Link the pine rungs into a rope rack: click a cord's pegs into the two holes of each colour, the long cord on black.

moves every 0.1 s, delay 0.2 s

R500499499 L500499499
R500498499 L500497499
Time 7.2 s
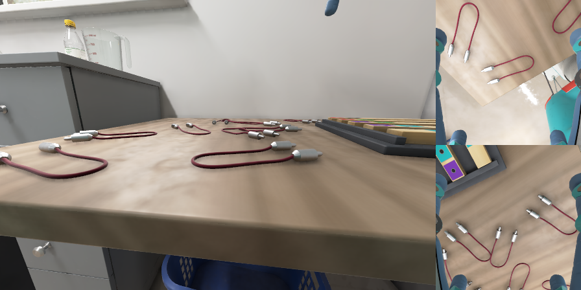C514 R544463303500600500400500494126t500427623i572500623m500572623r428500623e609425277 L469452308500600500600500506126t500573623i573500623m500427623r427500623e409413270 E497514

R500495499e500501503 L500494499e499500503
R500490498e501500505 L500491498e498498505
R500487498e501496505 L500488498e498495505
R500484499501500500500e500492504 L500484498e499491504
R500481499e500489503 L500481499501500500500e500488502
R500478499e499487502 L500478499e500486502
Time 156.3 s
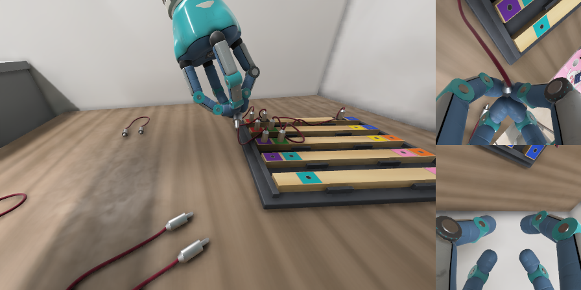C531 R609498331520583552515445582035t500476623i524500623m500524623r476500623e644462248 L505518303543588479589463527002t500511620i514500622m500495616r497500616e414482294 E497532

L509513502535516489500
L507520502528512492500
L504525501521508494500
L501522500513504497500
L500515499507502499500
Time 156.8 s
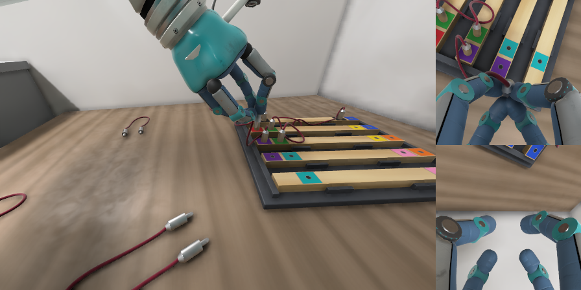C531 R609498331520583552515445582035t500476623i524500623m500524623r476500623e644462248 L512523306566573520573445459002t500511620i514500622m500495616r497500616e405493289 E497532

L500507499503501499500
hold
hold
hold
L511504504
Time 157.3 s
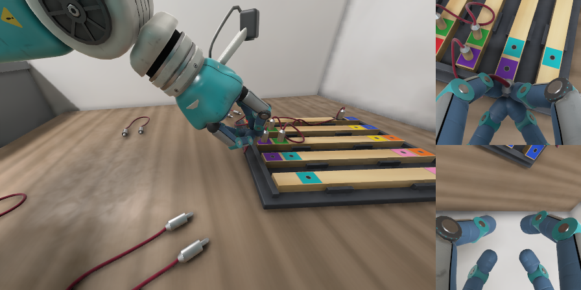C531 R609498331520583552515445582035t500476623i524500623m500524623r476500623e644462248 L512529306569569524570447452002t500511620i514500622m500495616r497500616e404496287 E497532

L522509508501499498500
L524512508
L519513506500500498500t500470473i458500453m500532465r531500465
L511511503
L503509500
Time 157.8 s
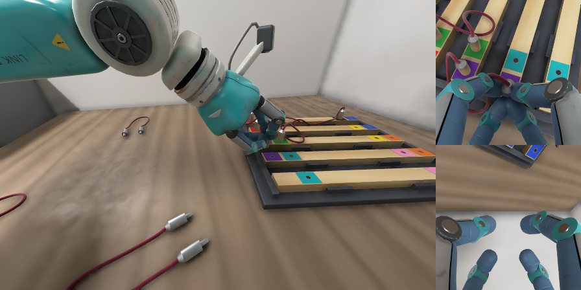C531 R609498331520583552515445582035t500476623i524500623m500524623r476500623e644462248 L519533309569567525570447452002t500511620i514500622m500495616r497500616e410500288 E497532

L500508500
L500507499
L500505499
L499505500
hold
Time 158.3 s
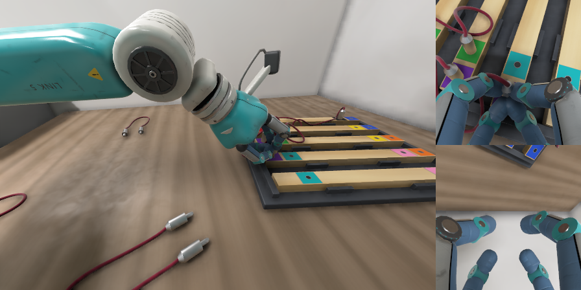C531 R609498331520583552515445582035t500476623i524500623m500524623r476500623e644462248 L522539310570567525569446452002t500511620i514500622m500495616r497500616e413504287 E497532

hold
hold
L499507500
L499510500
L499511500
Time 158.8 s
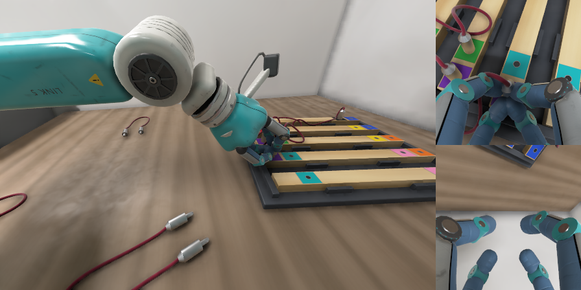C531 R609498331520583552515445582035t500476623i524500623m500524623r476500623e644462248 L522539310571566525568445451002t500511620i514500622m500495616r497500616e413504287 E497532

L499513500
L499513500
L498513500499499502500
hold
hold
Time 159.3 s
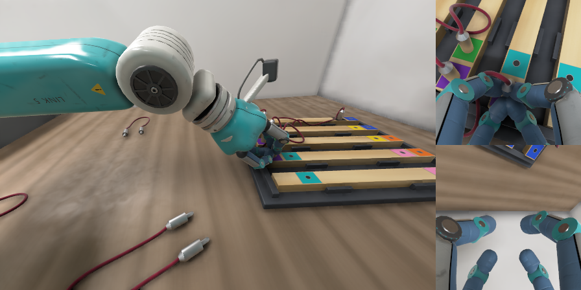C531 R609498331520583552515444582035t500476623i524500623m500524623r476500623e644462248 L522541310572565526567445451002t500511620i514500622m500495616r497500616e412506286 E497532

L499504500
L499500500
L500499500
L500499500
hold
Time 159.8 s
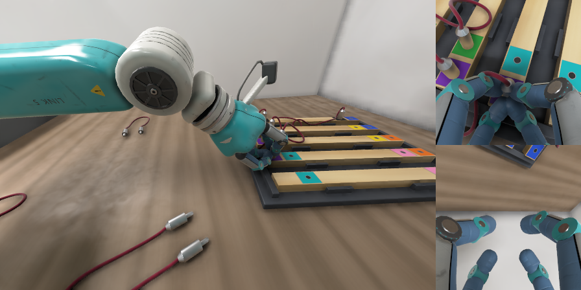C531 R609498331520583552515445582035t500476623i524500623m500524623r476500623e644462248 L522541310571566525568445452002t500511620i514500622m500495616r497500616e413506286 E497532

Lt500474478i461500461m500529472r528500472
Lt500476482i463500467m500526477r525500477
L500498500t500483489i471500478m500518486r517500487
Lt500499499i491500494m500499500r497500501
L500497500t500511503i508500501m500484506r482500506
Lt500514503i510500501m500483505r481500506
L501496499t500513503i511500502m500484505r484500505
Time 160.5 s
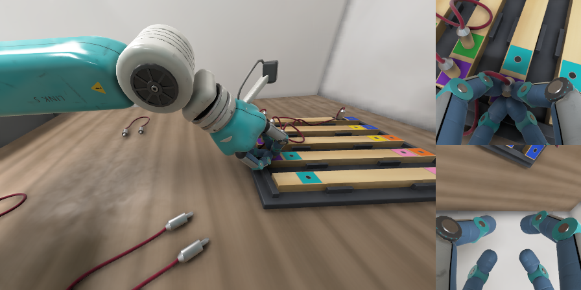C531 R609498331520583552515445582035t500476623i524500623m500524623r476500623e644462248 L522541310570567525569446452006t500512620i515500622m500492618r494500618e413505286 E497532

L500498499t500507501i507500501m500487503r487500503
L497497499t500501500i502500500m500488503r489500503
L494495498t500498500m500488504r496500501
L490490495i499500500m500496502r501500500
L485485494m500502500
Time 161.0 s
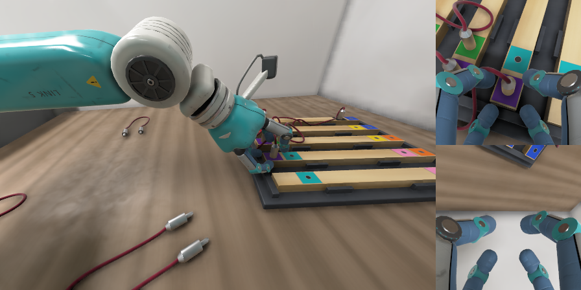C531 R609498331520583552515445582035t500476623i524500623m500524623r476500623e644462248 L521539309570566525569446452038t500525623i525500623m500473624r474500624e412504287 E497532

L481476494501501501500m500504499
L479468496503502503500
L473467501507505507500
L466471508511509513500e477453505
L457480516515515519500
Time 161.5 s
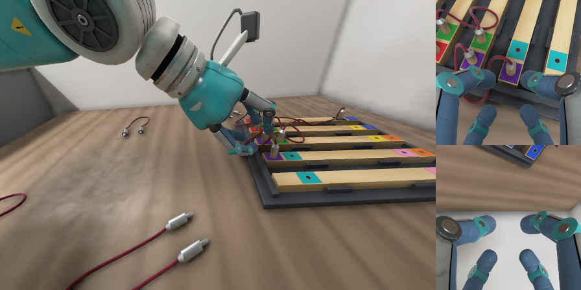C531 R609498331520583552515445582035t500476623i524500623m500524623r476500623e644462248 L511528307569568526569450449035t500524623i524500623m500475623r476500623e404498287 E497532

L451489521518519525500
L445493524519522528500
L443493526519524530500
L442493526517526531500
L443494526515527531500
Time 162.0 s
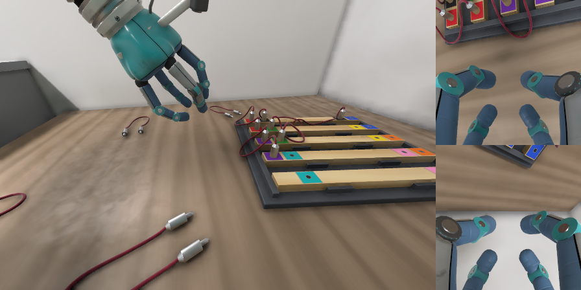C531 R609498331520583552515445582035t500476623i524500623m500524623r476500623e644462248 L485520318545584531558498419035t500524623i524500623m500475623r476500623e391472286 E497532

L443494526512528532500
L444495526510528532500
L448498525507527531500
L454503522505524528500
L465514518503520524500
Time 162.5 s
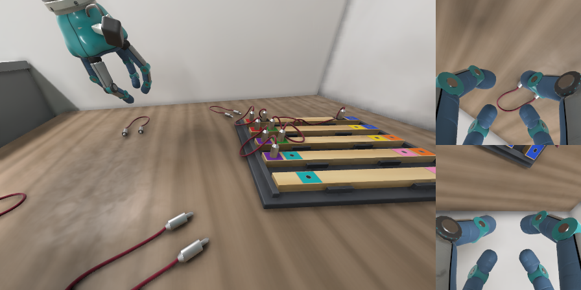C531 R609498331520583552515445582035t500476623i524500623m500524623r476500623e644462248 L450518334507592537493538408035t500524623i524500623m500475623r476500623e383457280 E497532

L476525513501516519500
L487532508500511513500e508511508
L495533505500507509500e509514509
L500525502501505506500e507512508
L500517501501503503500e506508505
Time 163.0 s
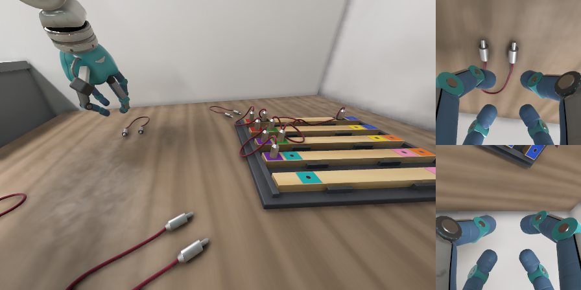C531 R609498331520583552515445582035t500476623i524500623m500524623r476500623e644462248 L437530340489591540459532415035t500524623i524500623m500475623r476500623e385459281 E497532

Le501504501
L500500499500500500500
L501499499
hold
L500500500
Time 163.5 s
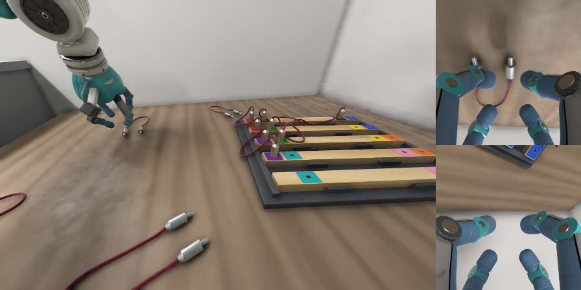C531 R609498331520583552515445582035t500476623i524500623m500524623r476500623e644462248 L437536341486590541454531417035t500524623i524500623m500475623r476500623e387463283 E497532

L498504505
L496511510500499500500
L494517513
L494519513499499500500
L496514509
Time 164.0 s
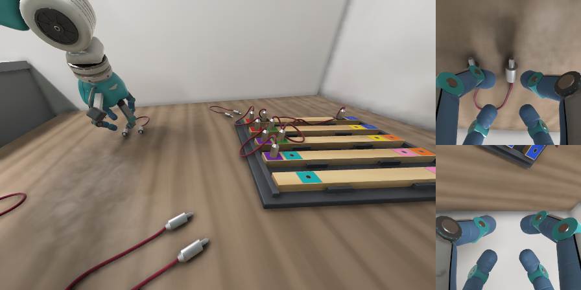C531 R609498331520583552515445582035t500476623i524500623m500524623r476500623e644462248 L436542345486591540455530416035t500524623i524500623m500475623r476500623e388466284 E497532

L499508503
L500503500
hold
hold
Lt500497500i496500500m500505500r504500500
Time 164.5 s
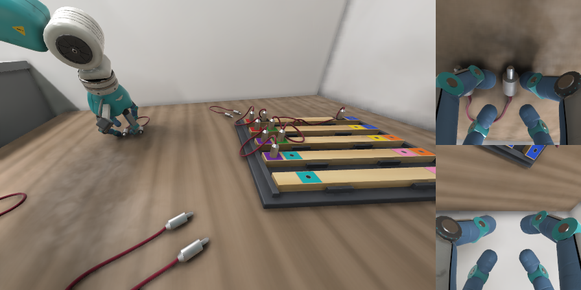C531 R609498331520583552515445582035t500476623i524500623m500524623r476500623e644462248 L435546347486591539455529416033t500523623i524500623m500475623r476500623e390469286 E497532

L500502500t500489500i488500500m500513500r512500500
L500503500t500489500r512500500
Lt500494500i493500500m500508499r508500499
L500502499t500488492i480500487m500521486r520500487
Lt500475479i463500467m500534467r534500468
Lt500467468i457500450m500536456r536500455
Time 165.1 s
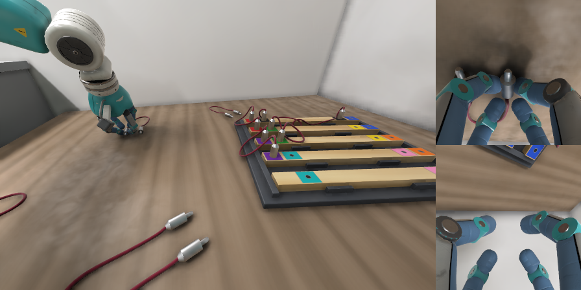C531 R609498331520583552515445582035t500476623i524500623m500524623r476500623e644462248 L435546348486591539455530416013t500514624i516500624m500488623r488500623e390469286 E497532

L500501498500500500500t500469470i459500454m500534461r533500460
Lt500471473m500532465r530500466
L499501498m500532466r530500467
hold
hold
hold
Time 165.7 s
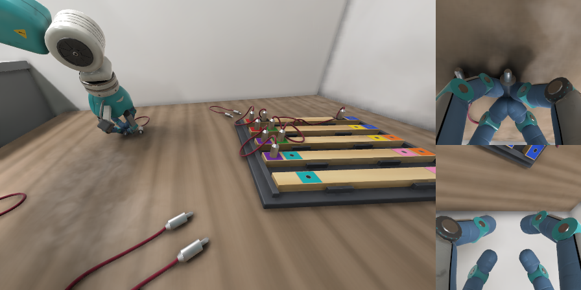C531 R609498331520583552515445582035t500476623i524500623m500524623r476500623e644462248 L435547348486591540455530416002t500511620i513500621m500495616r496500615e390469286 E497532

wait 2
L505499492499505500500
L510497484500512500500
L517497475500522500500
L522497469500532500500t500475479i462500462m500528473r527500474
L524497465500537500500t500479484i467500471m500523481r521500482
L524498465500537500500
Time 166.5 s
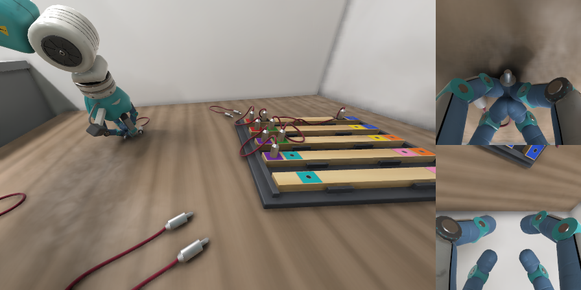C531 R609498331520583552515445582035t500476623i524500623m500524623r476500623e644462248 L439546342493591542440530425002t500511620i514500621m500495616r496500615e387468284 E497532

L524499465500535500500i467500472
L525499465500534500500
L523498466500531500500e503488501
L522498468500529500500e518466508
L516500469500527500500e527452510
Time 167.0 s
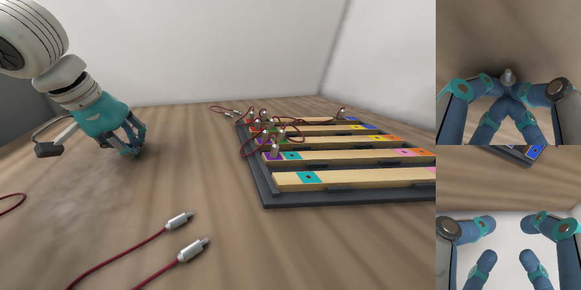C531 R609498331520583552515445582035t500476623i524500623m500524623r476500623e644462248 L455546321523591535406530484002t500511620i514500622m500495616r496500616e383463280 E497532

L505501471500524500500e527455506
L493501476499517500500e513470499
L486502483499509500500e500484495
L488502491500504500500t500478483i465500469m500525478r523500479e498493496
L494502496t500475479i462500463m500528473r526500474e500498499
